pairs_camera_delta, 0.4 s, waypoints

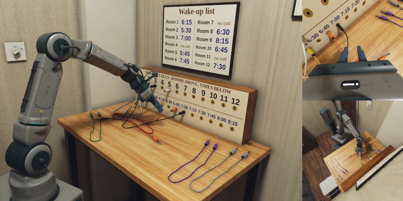R 42 36 1164, 63 72 29, 7 32 -95, 29. Camera 497, 2 -95 -31

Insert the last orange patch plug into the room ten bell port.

position x=-18 y=+49 z=-84 rotation rx=-1.0 ry=+37.5 rz=+12.2
